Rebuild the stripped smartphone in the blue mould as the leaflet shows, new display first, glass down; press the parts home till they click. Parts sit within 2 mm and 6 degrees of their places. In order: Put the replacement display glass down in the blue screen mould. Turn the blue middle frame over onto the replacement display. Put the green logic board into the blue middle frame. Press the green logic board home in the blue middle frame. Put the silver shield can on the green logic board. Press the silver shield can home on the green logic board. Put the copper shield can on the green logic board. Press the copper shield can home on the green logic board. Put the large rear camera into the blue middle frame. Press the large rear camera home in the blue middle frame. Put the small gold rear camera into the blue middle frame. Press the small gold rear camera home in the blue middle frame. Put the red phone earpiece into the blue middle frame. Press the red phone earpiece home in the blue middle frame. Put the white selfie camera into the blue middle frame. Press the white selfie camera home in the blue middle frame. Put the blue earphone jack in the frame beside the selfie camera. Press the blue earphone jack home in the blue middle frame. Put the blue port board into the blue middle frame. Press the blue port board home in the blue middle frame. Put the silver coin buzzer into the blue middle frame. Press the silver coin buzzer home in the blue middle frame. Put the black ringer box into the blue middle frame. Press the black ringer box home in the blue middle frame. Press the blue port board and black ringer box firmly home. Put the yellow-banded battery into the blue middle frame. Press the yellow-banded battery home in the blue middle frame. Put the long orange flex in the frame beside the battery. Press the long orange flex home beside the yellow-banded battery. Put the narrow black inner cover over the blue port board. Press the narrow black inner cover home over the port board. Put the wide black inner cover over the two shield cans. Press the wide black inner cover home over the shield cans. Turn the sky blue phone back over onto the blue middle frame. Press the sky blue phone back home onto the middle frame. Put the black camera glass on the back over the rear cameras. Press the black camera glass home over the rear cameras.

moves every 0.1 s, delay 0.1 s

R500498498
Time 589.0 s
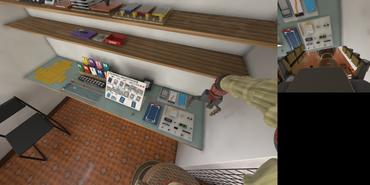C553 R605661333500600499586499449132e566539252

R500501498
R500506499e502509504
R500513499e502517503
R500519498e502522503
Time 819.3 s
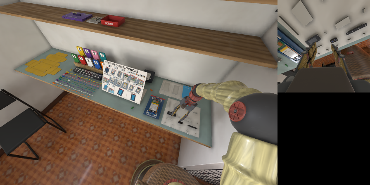C553 R579688333480597484566501425061e567553270

R548499474508477490500
R544499476509479491500
R538499479508482493500
R530500483507485495500
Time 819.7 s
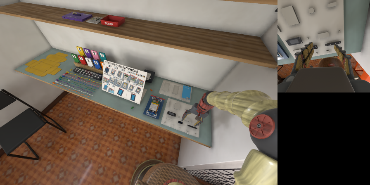C553 R599688323495600494587501450082e569548259

R522501488505488496500
R512503493503493497500
R504505497
R501504499
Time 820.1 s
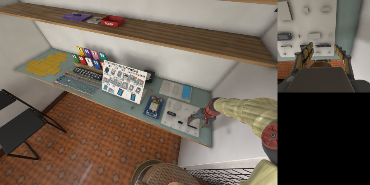C553 R606690319500600500593500463082e570547254

R500502499
R500500499500500500500
hold
hold
hold
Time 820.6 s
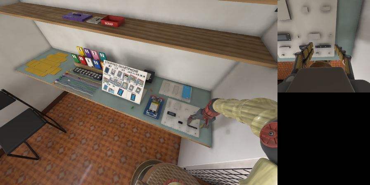C553 R606691319500600500593500463082e570548255

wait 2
R499505498
R498510498
R498511498
R499509499
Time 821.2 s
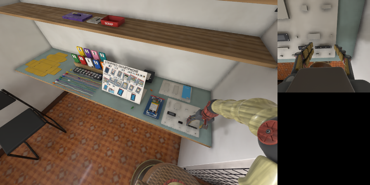C553 R606694319500600500593500463082e571549256

R499506498
R500503499
R500501499
hold
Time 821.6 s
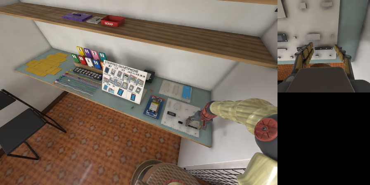C553 R605697319500600500593500463082e572550257

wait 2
R500499499500501500486
hold
Re499504498
R501498498
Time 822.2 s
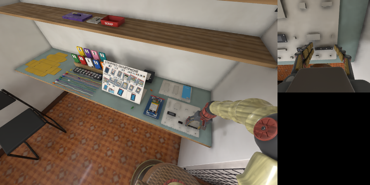C553 R605698319500600500593500462082e572550258

hold
hold
R500499499
hold
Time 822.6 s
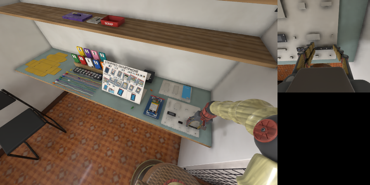C553 R606698319500600500593500462071e571551257

hold
hold
R500496499
R499491499
R497485500
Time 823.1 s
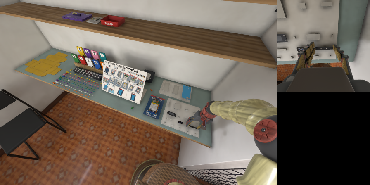C553 R605697319500600500593500462071e571550257

R491481502
R478481508
R465485514
R452491519
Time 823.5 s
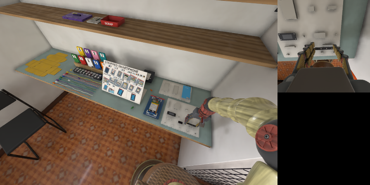C553 R598690322501600500593499462071e567547254

R443496522
R439498523
R439499523501499502500
R439499523
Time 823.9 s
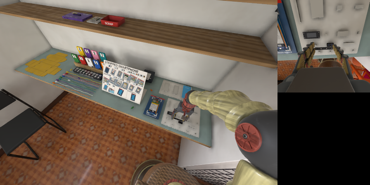C553 R574688331502600499593498462071e559547256

R440498523
R440498523
R441499522
R448500519
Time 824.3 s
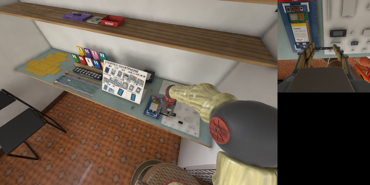C553 R548688342501600500593499463071e550548263

R459501515
R471502511
R481504507
R491505503
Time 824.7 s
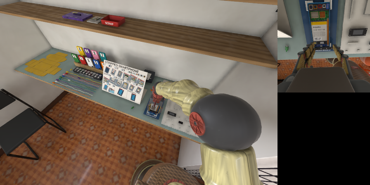C553 R532690348501600500593499463071e543551268

R497505501500500501500
R500504499
R501502499
hold
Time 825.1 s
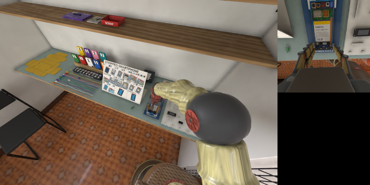C553 R530692349500600500593500463071e542553271

hold
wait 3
R500501499
R500504499
R501504499
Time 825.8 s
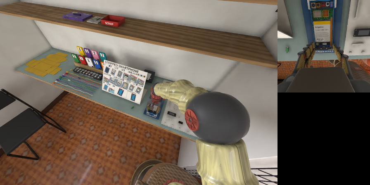C553 R530693349500600500593500463071e542553271

R501503499
hold
R500501498
hold
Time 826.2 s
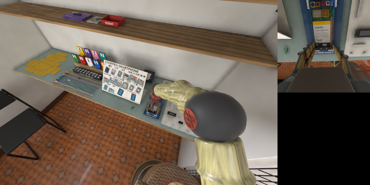C553 R530695349500600500593500463071e542554272

hold
R501499499
hold
hold
hold
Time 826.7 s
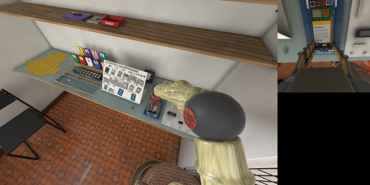C553 R530696349500600500593500463071e542555273

R500498499500500500510
R500498499500500500507
hold
hold
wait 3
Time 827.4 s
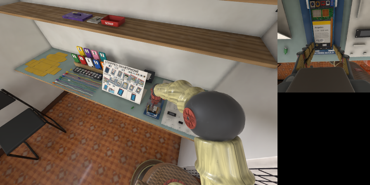C553 R530695349500600500593500463078e542555273

hold
R500497498
R500495498
R500493499
R501492499
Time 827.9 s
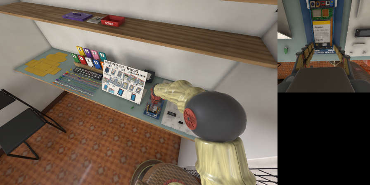C553 R530695349500600500593500463078e542554272

R501493499
hold
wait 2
R500498499500500500460
R500498499500500500460
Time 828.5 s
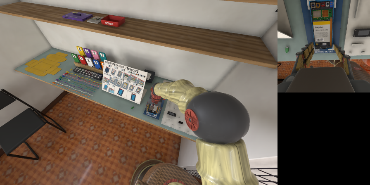C553 R530693349500600500593500463078e542553271

R500498499501500500460
hold
R500498498500500500460
R500498499500500500460
R500498499500500500460
